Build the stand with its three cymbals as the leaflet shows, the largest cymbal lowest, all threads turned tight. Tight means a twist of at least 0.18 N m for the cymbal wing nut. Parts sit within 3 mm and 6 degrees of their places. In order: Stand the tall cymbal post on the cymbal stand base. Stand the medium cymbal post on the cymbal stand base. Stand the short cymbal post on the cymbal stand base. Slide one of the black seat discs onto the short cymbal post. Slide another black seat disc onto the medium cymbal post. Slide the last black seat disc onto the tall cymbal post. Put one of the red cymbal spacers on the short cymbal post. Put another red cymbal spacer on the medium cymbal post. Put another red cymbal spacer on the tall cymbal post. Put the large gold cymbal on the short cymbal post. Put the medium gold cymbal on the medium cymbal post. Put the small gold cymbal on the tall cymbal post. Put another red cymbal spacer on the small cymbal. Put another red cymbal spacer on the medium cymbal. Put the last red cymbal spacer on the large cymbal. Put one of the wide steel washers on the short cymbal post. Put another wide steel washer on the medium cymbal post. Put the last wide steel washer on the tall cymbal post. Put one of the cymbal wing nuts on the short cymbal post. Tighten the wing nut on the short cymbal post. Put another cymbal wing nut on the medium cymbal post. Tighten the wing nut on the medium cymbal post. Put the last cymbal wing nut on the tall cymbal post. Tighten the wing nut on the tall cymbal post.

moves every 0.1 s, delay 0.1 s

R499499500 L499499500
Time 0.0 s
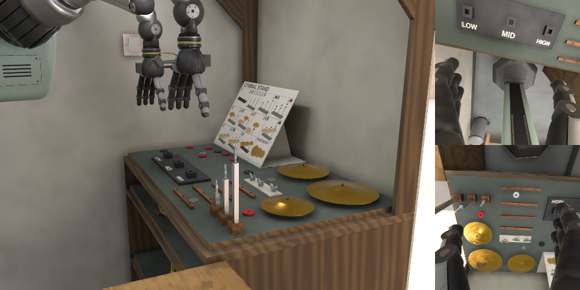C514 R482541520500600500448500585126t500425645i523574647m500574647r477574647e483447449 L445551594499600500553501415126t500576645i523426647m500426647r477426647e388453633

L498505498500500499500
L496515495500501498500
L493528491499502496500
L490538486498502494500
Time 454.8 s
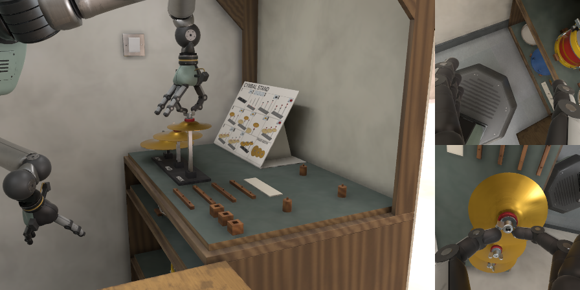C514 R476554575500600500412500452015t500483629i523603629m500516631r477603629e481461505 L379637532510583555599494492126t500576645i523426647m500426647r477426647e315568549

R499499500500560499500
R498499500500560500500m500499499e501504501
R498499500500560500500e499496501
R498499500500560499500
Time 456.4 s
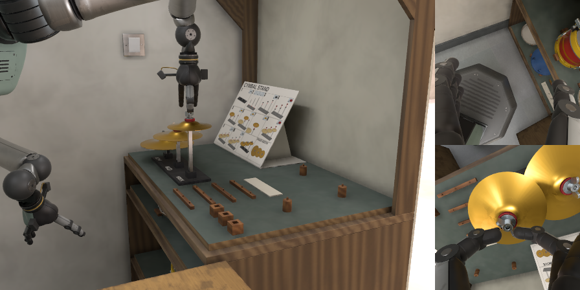C514 R476553575500600500468500595014t500483629i523603629m500515631r477603629e481462505 L379637532510583555599494492126t500576645i523426647m500426647r477426647e315568549

R498493499500441500500e496487502
R498495500500440500500e497490501
R498497500500440501500e497493502
R499499499500440501500
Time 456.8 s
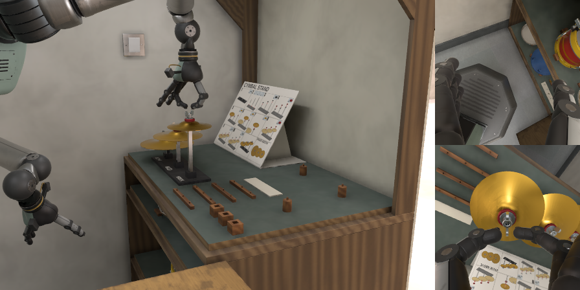C514 R476551575500600500406500535014t500483629i523603629m500515631r477603629e480458505 L379637532510583555599494492126t500576645i523426647m500426647r477426647e315568549

R499499500501440500500t500499500
R498499500500440500500e496490503
R498499499500440500500
R498498500500440500500e500499501
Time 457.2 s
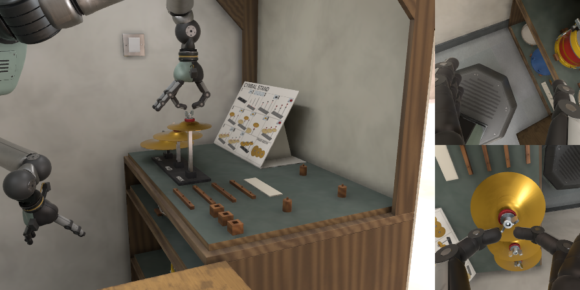C514 R476551575500600500415500448015t500483629i523603629m500515631r477603629e479454506 L379637532510583555599494492126t500576645i523426647m500426647r477426647e315568549

R499499499500440500500
R500499499500440500500
R499500499500441500500e500501500
R498503500500445501500
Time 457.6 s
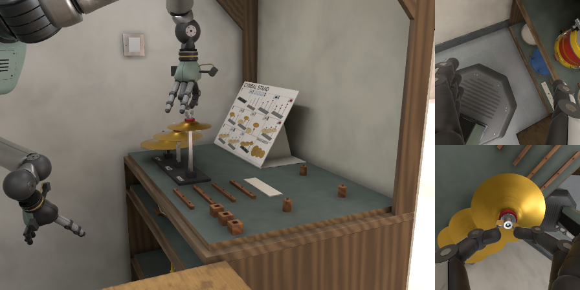C514 R476551575500600500488500401015t500482629i523603629m500515631r477603629e479455505 L380637532510583555599494492126t500576645i523426647m500426647r477426647e316568549

R498507500500458501500e502508502
R498506500500492500500e505513500
R499504499500527499500e505513499
R499501499500549499500e503509499
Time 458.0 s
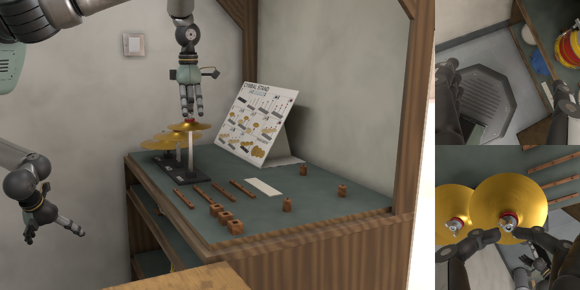C514 R476554576500600500504500400015t500482629i523603629m500515631r477603629e480459506 L379637532510583555599494492126t500576645i523426647m500426647r477426647e316568549

R499500499500558499500e501504500
R498499499500560499500t500501500
R498499499500561499500
R499499499500560500500e502506500
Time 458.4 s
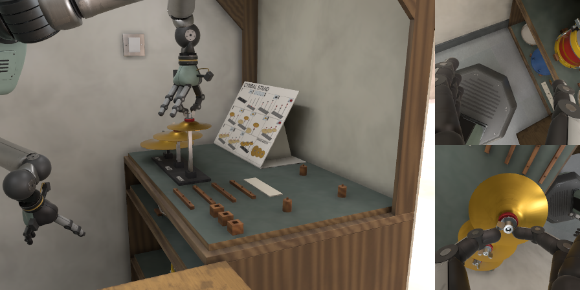C514 R476554575500600500425500433015t500482629i523603629m500515631r477603629e481462505 L379637532510583555599494492126t500576645i523426647m500426647r477426647e315568549

R499499500500560500500t500501500
R498499500500560499500
R498499499500560499500e500501501
R499499500500560499500t500501500e499496500
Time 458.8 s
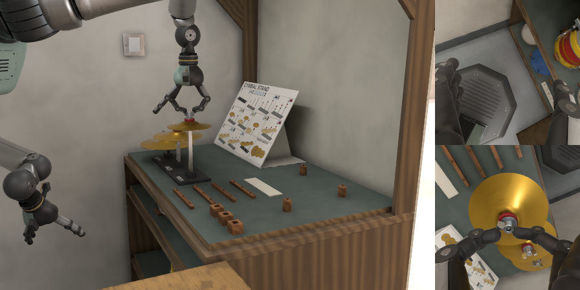C514 R476554575500600500402500517015t500483629i523603629m500515631r477603629e482463505 L380637532510583555599494492126t500576645i523426647m500426647r477426647e316568549

R498499500500560500500m500501500
R498499500500561500500e501504500
R499499499500560499500e499497501
R499499499500560499500m500499500
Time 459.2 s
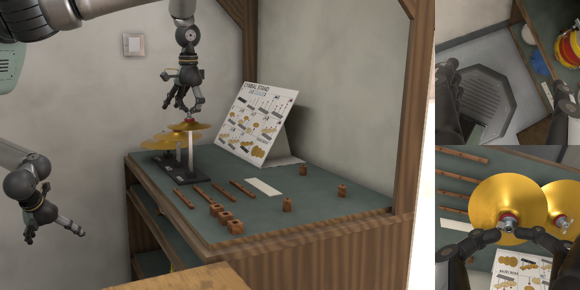C514 R476554575500600500452500588016t500483629i523603629m500516631r477603629e482463505 L379637532510583555599494492126t500576645i523426647m500426647r477426647e316568549

R499499499500555500500m500499500e501504500
R499499499500535500500
R499499500500513500500
hold
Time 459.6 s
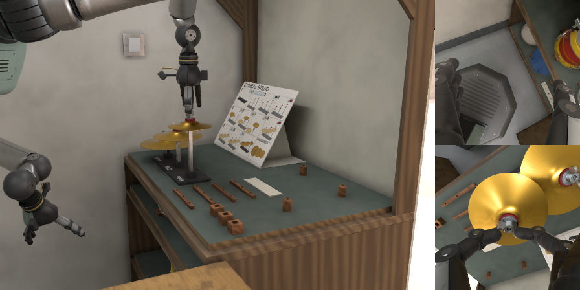C514 R476554575500600500504500600015t500483629i523603629m500516631r477603629e482464505 L379637532510583555599494492126t500576645i523426647m500426647r477426647e316568549

Rm500499500
R498499499500495499500
R498496499500475500500
R498493500500453500500m500499500e497491502
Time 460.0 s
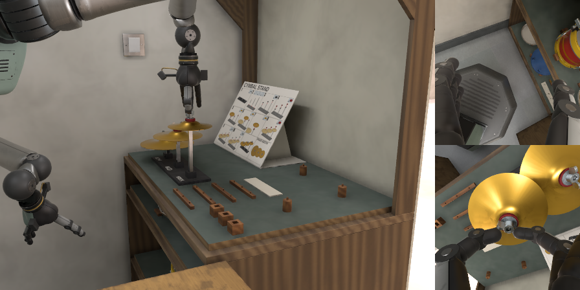C514 R476554575500600500488500599015t500483629i523603629m500515631r477603629e482464505 L379637532510583555599494492126t500576645i523426647m500426647r477426647e316568549

R499492500500443500500e497489501
R498492500500440501500e497490501
R498495499500439501500e497492501
R499498499500440500500m500501500e497492501
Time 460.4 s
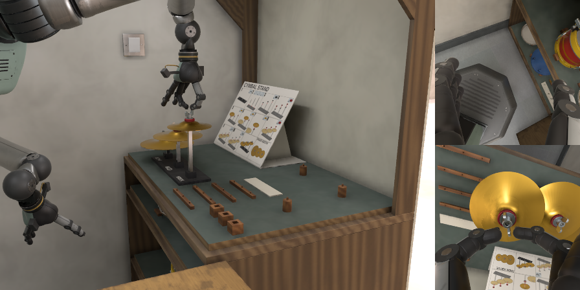C514 R476551575500600500416500554014t500483629i523603629m500515631r477603629e481459505 L379637532510583555599494492126t500576645i523426647m500426647r477426647e316568549

R499499500500441500500
R499499500500441500500
R498499500500440500500e497492502
R498499499500440501500
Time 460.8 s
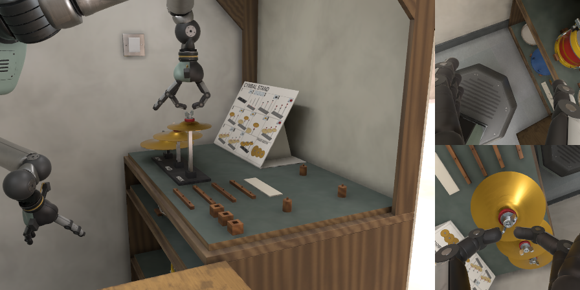C514 R476551575500600500405500469015t500483629i523603629m500516631r477603629e479456505 L379637532510583555599494492126t500576645i523426647m500426647r477426647e316568549

R498498500500439501500
R499499499500440500500e500500500
R499499499501440500500
R499500499501441500500e501503500
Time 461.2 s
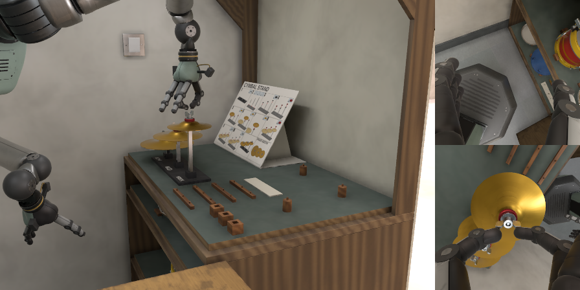C514 R476551575500600500466500406015t500483629i523603629m500516631r477603629e479455505 L379637532510583555599494492126t500576645i523426647m500426647r477426647e316568549

R498503499500446500500
R498507500500458500500e502508503
R498506500500492500500e504514502
R499504499500528500500
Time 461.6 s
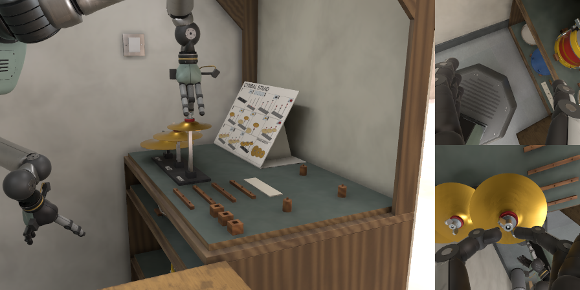C514 R476554576500600500518500402015t500483629i523603629m500516631r477603629e480458506 L379637532510583555599494492126t500576645i523426647m500426647r477426647e316568549

R499501499500549500500
R499500499500557499500e501504501
R499499499500559499500t500499500m500499500
R498499500500560499500
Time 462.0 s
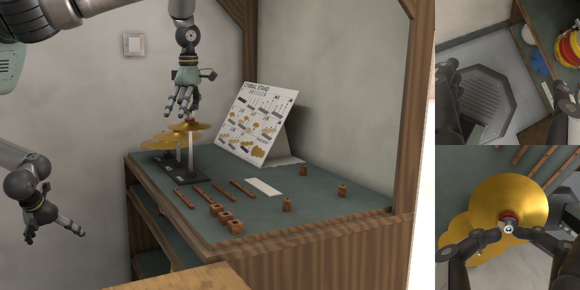C514 R476554575500600500443500418015t500483629i523603629m500516631r477603629e481461505 L379637532510583555599494492126t500576645i523426647m500426647r477426647e315568549

R499499499500561500500e502507500
R499499499500561500500
R498499500500560500500
R498499500500560499500e499498502
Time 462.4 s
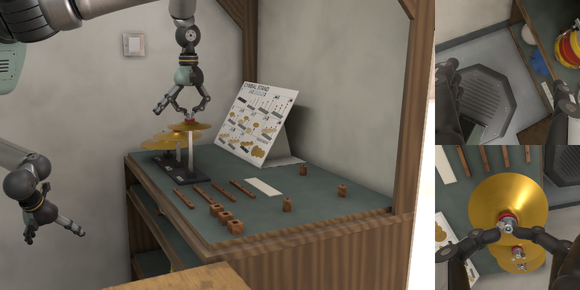C514 R476554575500600500400500495016t500482629i523603629m500516631r477603629e482464505 L379637532510583555599494492126t500576645i523426647m500426647r477426647e315568549

R499499500500560499500
R498499499500561500500t500501500e500500501
R498499499500560500500m500499499e500500501
R499499499500560499500e499497501
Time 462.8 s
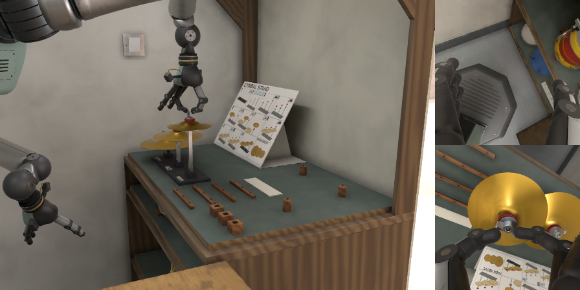C514 R476554575500600500434500575016t500482629i523603629m500516631r477603629e482463505 L379637532510583555599494492126t500576645i523426647m500426647r477426647e316568549

R499499499500560499500t500501499
R498499500500556500500
R499499500500535500500
hold
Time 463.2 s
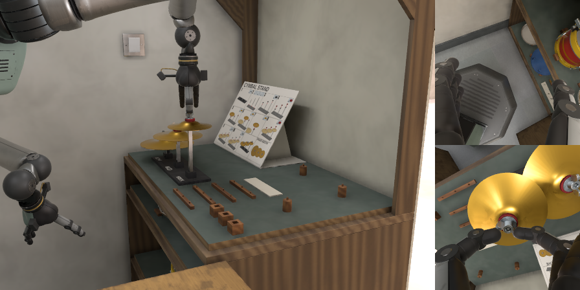C514 R476554575500600500502500600015t500483629i523603629m500516630r477603629e482465505 L379637532510583555599494492126t500576645i523426647m500426647r477426647e316568549

R499498499500502500500
Re499497501
Rm500499500
R498499500
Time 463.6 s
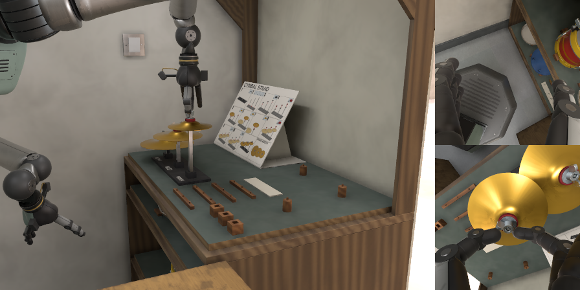C514 R476554575500600500504500600015t500483629i523603629m500516631r477603629e482464505 L379637532510583555599494492126t500576645i523426647m500426647r477426647e316568549

R498499500500496500500t500501500
R498496500500475500500
R499493499500452500500e498492500
R499492499500441500500e497489500
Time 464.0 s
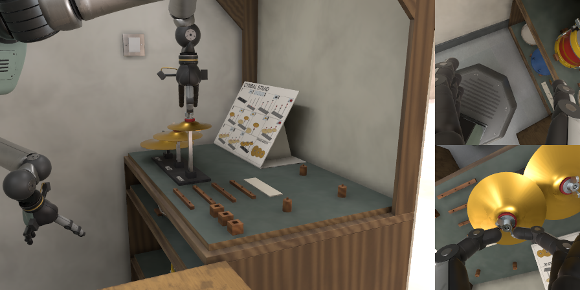C514 R476553575500600500468500595014t500483629i523603629m500515630r477603629e482463505 L379637532510583555599494492126t500576645i523426647m500426647r477426647e316568549

R498492500500440500500m500501500e497490501
R498495500500440500500t500499500e497492502
R498498500500440501500e497493502
R499499499500441501500
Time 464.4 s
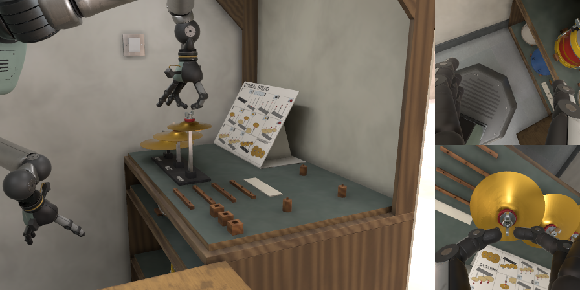C514 R476551575500600500406500533015t500483629i523603629m500516631r477603629e480459505 L379637532510583555599494492126t500576645i523426647m500426647r477426647e315568549

R499499499500441500500
R498498500500440500500e496490503
R498499500500440500500
R498499500500440500500
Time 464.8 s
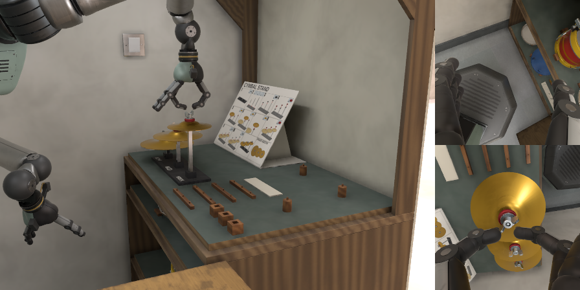C514 R476551575500600500415500447015t500482629i523603629m500516631r477603629e479455506 L379637532510583555599494492126t500576645i523426647m500426647r477426647e315568549

R499499499500441500500e500500500
R499499499500440501500
R499500499500441501500e501502500
R499503500501445500500
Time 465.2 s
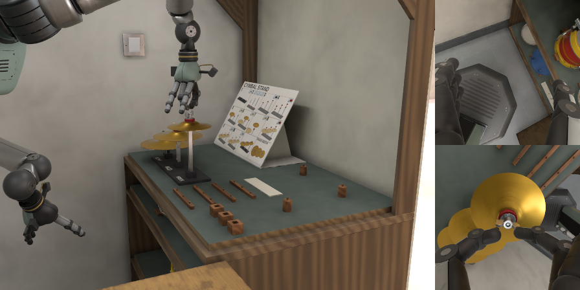C514 R476551575500600500487500401015t500482629i523603629m500516631r477603629e479455506 L379637532510583555599494492126t500576645i523426647m500426647r477426647e316568549

R498506500501457500500
R498506499500492500500
R498504499500528500500
R499502499500549499500
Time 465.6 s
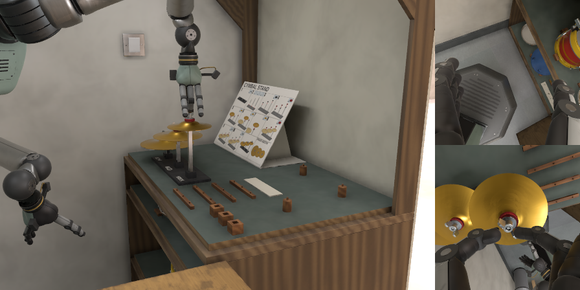C514 R476554575500600500503500400015t500482629i523603629m500516631r477603629e480457506 L379637532510583555599494492126t500576645i523426647m500426647r477426647e316568549

R499500499500558499500
R499499499500559500500
R499499499500559500500t500501500e501504501
R499499500499560499500m500499500
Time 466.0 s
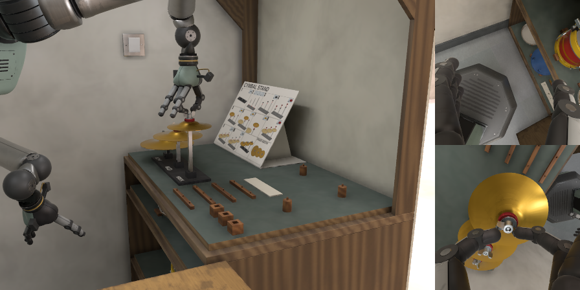C514 R476554575500600500425500433016t500482629i523603629m500516630r477603629e481460505 L379637532510583555599494492126t500576645i523426647m500426647r477426647e316568549

R498499500500560499500e501504501
R498499500500561500500
R499499499500560500500
R499499499500560499500e501506501
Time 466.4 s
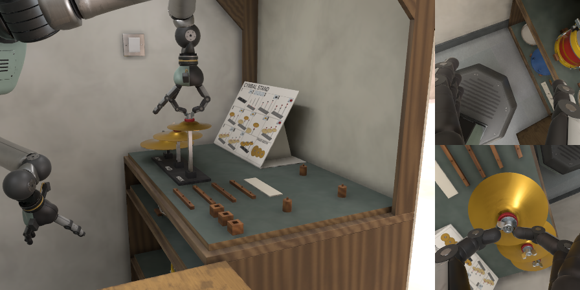C514 R476554575500600500401500517016t500482629i523603629m500516631r477603629e482463505 L379637532510583555599494492126t500576645i523426647m500426647r477426647e316568549

R498499499500560499500e500502501
R498499500500561500500e499498502
R499499500500560500500m500498500
R499499500500561499500t500502500e501504501
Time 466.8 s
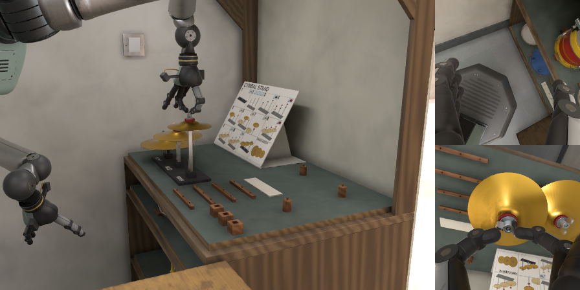C514 R476554575500600500451500587016t500482629i523603629m500516631r477603629e482463505 L379637532510583555599494492126t500576645i523426647m500426647r477426647e316568549

R499499500500557499500e500501501
R499500500500536500500t500502499
R499500500500513500500m500498499
R499500500500503500500t500503499
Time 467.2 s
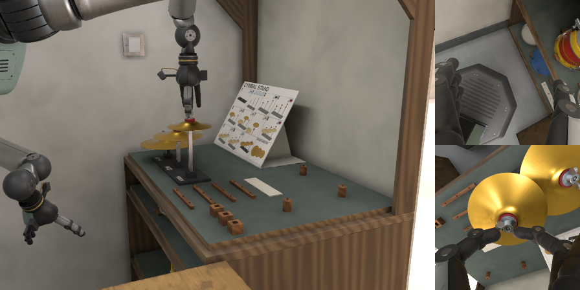C514 R476554575500600500503500600017t500482630i523603629m500516631r477603629e482464505 L379637532510583555599494492126t500576645i523426647m500426647r477426647e316568549

hold
hold
R499499500500495500500t500503498
R499498500500489500500t500504498
R499497500500485500500m500497498
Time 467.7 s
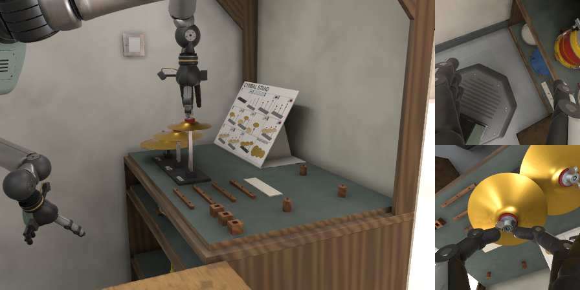C514 R476554575500600500497500600016t500482630i523603629m500516631r477603629e482464505 L379637532510583555599494492126t500576645i523426647m500426647r477426647e316568549

R498494499500484500500
R498485499501485500500e498491498
R499477498501487500500t500499499m500501499e496483497
R503475494500492500500t500496501m500504501e496483494
